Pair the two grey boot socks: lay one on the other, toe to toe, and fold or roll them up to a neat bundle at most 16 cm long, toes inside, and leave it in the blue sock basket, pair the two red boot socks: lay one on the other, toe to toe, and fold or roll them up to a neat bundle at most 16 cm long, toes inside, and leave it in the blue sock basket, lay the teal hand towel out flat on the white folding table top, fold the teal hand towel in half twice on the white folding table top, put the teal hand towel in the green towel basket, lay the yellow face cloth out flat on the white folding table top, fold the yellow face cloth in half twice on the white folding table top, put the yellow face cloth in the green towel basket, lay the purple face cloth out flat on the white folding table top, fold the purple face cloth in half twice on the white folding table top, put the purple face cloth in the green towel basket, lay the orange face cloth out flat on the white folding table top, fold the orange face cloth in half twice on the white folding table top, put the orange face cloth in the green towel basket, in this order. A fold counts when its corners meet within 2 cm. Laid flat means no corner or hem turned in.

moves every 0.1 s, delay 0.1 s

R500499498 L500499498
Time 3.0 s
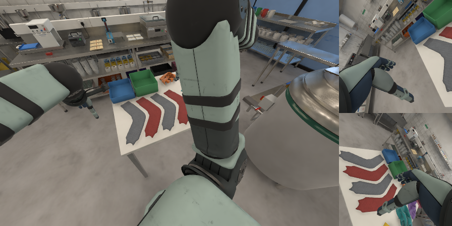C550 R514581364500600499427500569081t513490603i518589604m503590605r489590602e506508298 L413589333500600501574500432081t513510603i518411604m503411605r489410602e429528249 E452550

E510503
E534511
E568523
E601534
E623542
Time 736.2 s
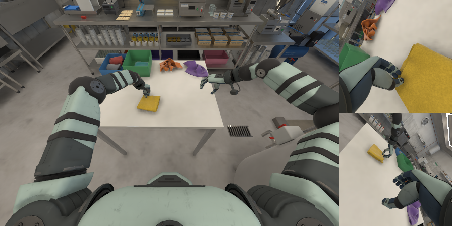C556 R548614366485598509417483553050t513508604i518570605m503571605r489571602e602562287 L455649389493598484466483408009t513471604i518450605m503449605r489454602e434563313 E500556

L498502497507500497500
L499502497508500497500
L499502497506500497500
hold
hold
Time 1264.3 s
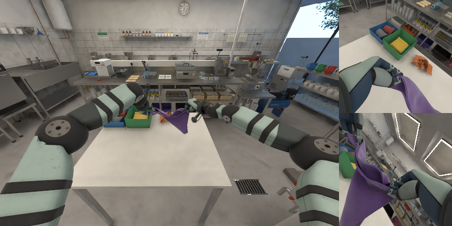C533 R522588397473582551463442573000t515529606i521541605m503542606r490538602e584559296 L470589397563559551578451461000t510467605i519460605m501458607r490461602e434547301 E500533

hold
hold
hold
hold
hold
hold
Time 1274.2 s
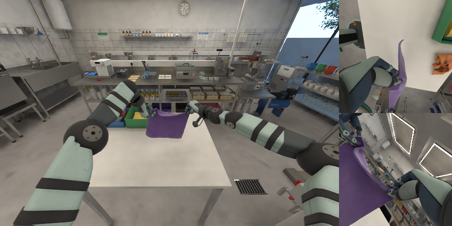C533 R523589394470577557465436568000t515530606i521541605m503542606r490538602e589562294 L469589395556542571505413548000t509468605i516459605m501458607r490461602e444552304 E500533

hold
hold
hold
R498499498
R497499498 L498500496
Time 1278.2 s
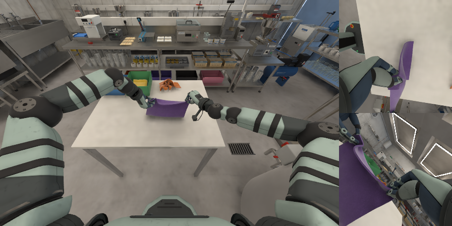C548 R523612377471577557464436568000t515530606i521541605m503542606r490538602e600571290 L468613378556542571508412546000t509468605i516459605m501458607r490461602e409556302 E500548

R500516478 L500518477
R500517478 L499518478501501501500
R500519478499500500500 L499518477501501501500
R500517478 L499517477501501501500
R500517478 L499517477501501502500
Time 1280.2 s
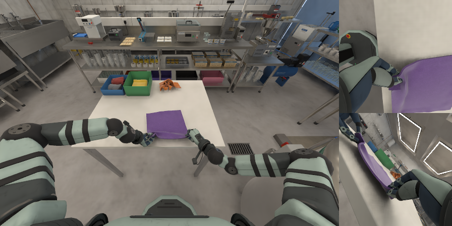C548 R523648341472579554463439570000t515530606i521541605m503542606r490538602e604594282 L467648342557541571520409537000t509468605i516459605m501458607r490461602e393574295 E500548

hold
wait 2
R501500499 L501498501
hold
hold
R500499499
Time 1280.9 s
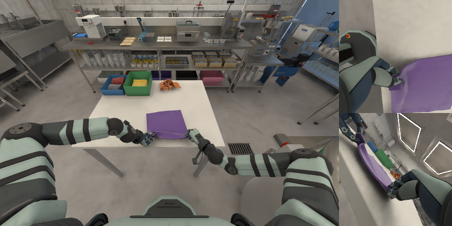C548 R523648341472579554463439570000t515530606i521541605m503542606r490538602e604594282 L467648343557541571520409537000t509468605i516459605m501458607r490461602e393574295 E500548

hold
E500501
E500510
E500526
E500536
E500530
hold
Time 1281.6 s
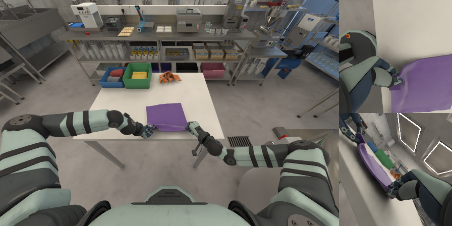C552 R523647342472579554463439570000t515530606i521541605m503542606r490538602e604593283 L467646344557541571520409537000t509468605i516459605m501458607r490461602e393573296 E500552

hold
hold
hold
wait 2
R499500499 L499500498501500501500
R498500499 L498500496501501502500
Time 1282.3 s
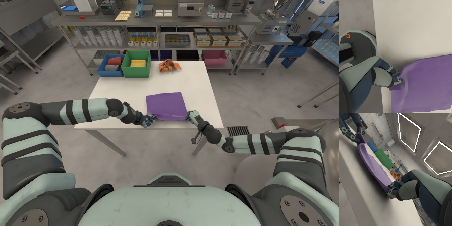C556 R523646343472579554463439570000t515530606i521541605m503542606r490538602e604592284 L467645345557541571520409537000t509468605i516459605m501458607r490461602e393572297 E500556

R498500499 L497500495501502502500
R498500498 L497500496501502501500
R498500498501501501500 L497500496501502501500
R498500498 L497500495501501502500
L497500495501501502500
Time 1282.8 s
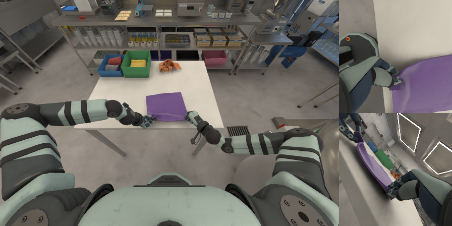C556 R522646343472579555464438570000t515530606i521541605m503542606r490538602e604593284 L466646343558541570523409535000t509468605i516459605m501458607r490461602e392572296 E500556

R499501498 L498500495501502502500
R498501498 L497500496
L497500496501501501500
L498500497501501501500
hold
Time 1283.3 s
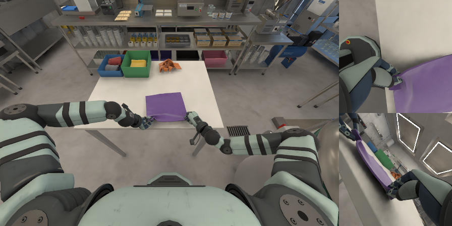C556 R522647343472579555464438570000t515530606i521541605m503542606r490538602e603594285 L465646341558542569526409533000t509468605i516459605m501458607r490461602e391571295 E500556

hold
L500499499
L500498498t505488495i501504498m502504497r499495501
Lt504503499i502491501m502491499r499488501
L499497498t503513500i502483501m501485499r499481501
Lt503516500i501483500m501486499r500483499
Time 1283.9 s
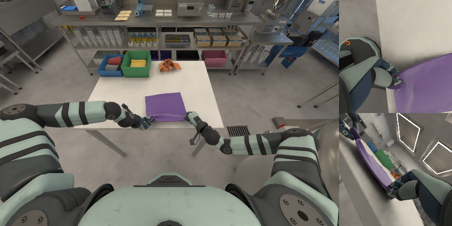C556 R522647343472579555464438570000t515530606i521541605m503542606r490538602e603594285 L465646341559542569527409532000t510468604i517457605m502455607r489457603e391571295 E500556

L500498499i500486499m501488499r501488499
L500498499t500506500i500494500m501494499
Lt500501500
L500498499
L500498498
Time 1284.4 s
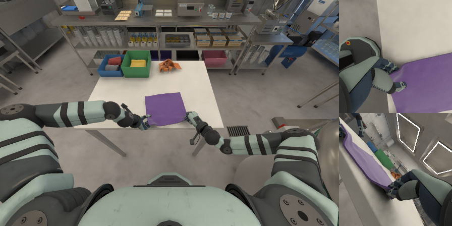C556 R522647343472579555464438570000t515530606i521541605m503542606r490538602e603594285 L464645340559542569527409532031t512483604i518439605m503439605r490439602e391571295 E500556

L500497498
L499497498
L497498498501500500500
L494499497501501501500
L493500497501501501500
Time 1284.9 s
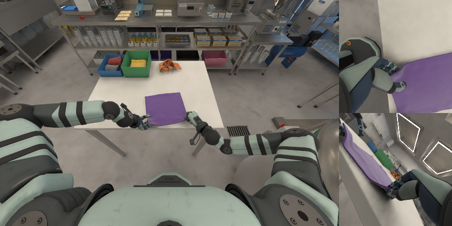C556 R522647343472579555464438570000t515530606i521541605m503542606r490538602e603594285 L464644340559542569527409532031t513482604i518439606m503439605r490439602e390570294 E500556

L493499497501501501500
L493499497501501501500
L493499497502501501500
L493499497502500501500
L492499496501500502500
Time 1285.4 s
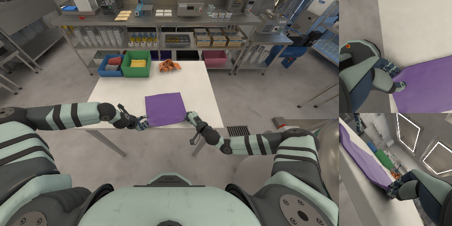C556 R522647343472579555464438570000t515530606i521541605m503542606r490538602e603594285 L460644339559541569530409529031t513482604i518439606m503439605r490439602e387570291 E500556

L491499496501501502500
L491498496502502502500
L490497496503502503500
L490497496503502503500
L490497496503502503500
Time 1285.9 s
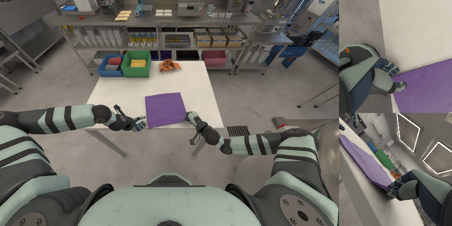C556 R522647343472579555464438570000t515530606i521541605m503542606r490538602e603594285 L456643337559542569534409526031t513482604i518439606m503439605r490439602e384570288 E500556

L489498496502501503500
L489498495502501503500
L490498496502502503500
L494498497
hold
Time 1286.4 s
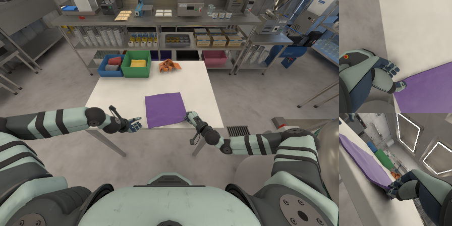C556 R522647343472579555464438570000t515530606i521541605m503542606r490538602e603594285 L450643335559542569539410521031t513482604i518439606m503439605r490439602e381570283 E500556

R500500499
hold
L501499500501500500500
L500497500501501501500
L500496501502502503500e502501504
R500499499 L500492504503504507500e505497506
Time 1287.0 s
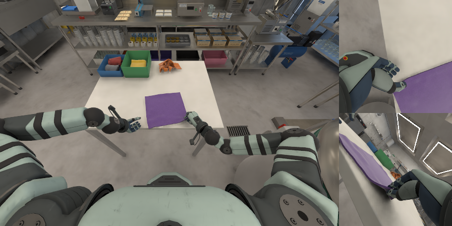C556 R522647343472579555464438570000t515530606i521541605m503542606r490538602e603594285 L450642335559542569540411519031t513482604i518439606m503439605r490439602e381569283 E500556

L500489506505507510500
L499485508506509512500
L499485508507509514500
L500485508507509515500
L501486509507510515500
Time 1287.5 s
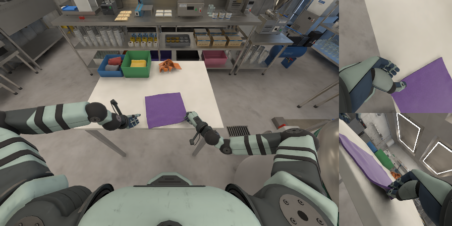C556 R522647343472579555464438570000t515530606i521541605m503542606r490538602e603594285 L449637339560546566558418506031t513482604i518439606m503439605r490439602e384566287 E500556

L501487509507510514500
L500489509507510514500
L500491509507510515500
L501493509507510515500
L501495509505511514500
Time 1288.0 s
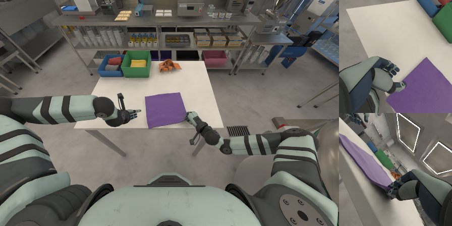C556 R522647343472579555464438570000t515530606i521541605m503542606r490538602e603594285 L449631344558554561576438483031t513482604i518439606m503439605r490439602e391560293 E500556

L501497509502512513500
L501498509500513512500
L502498509499514512500
L503498509498514512500e505500504
L503498510498514513500
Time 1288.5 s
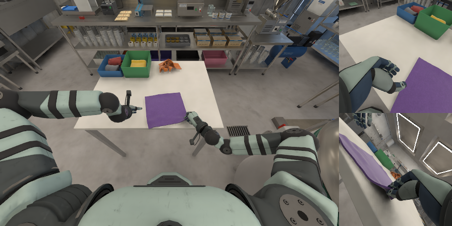C556 R521647343472579555464438570000t515530606i521541605m503542606r490538602e603594285 L450630349556566550583458463031t513482604i518439606m503439605r490439602e395557295 E500556

L503499510498514512500
L503498510498514512500
L503498509498514512500
L504498509498514513500
L505499510498514513500
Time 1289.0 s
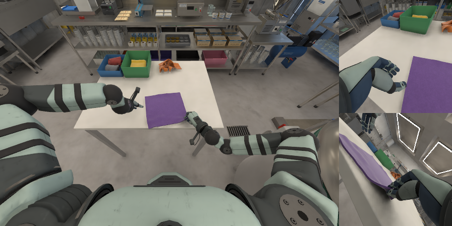C556 R521647343472579555464438570000t515530606i521541605m503542606r490538602e603594285 L452630354550580533578474443031t513482604i518439606m503439605r490439602e398555298 E500556

L505499510498514512500
L504498510498513512500
L504498510498513512500
L505498510498514512500
L505499510498514512500
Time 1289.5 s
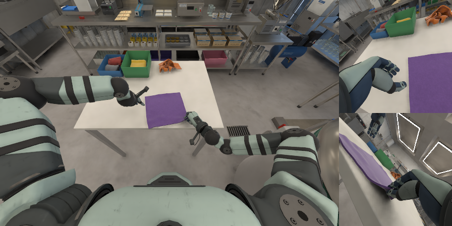C556 R521647343472579555464438570000t515530606i521541605m503542606r490538602e603594285 L454630359537591518566489425031t513482604i518439606m503439605r490439602e405552301 E500556

L505499510498514512500
L505499510498514513500
L505499510498514512500e514501507
L505499511498515511500
L505500512499516508500
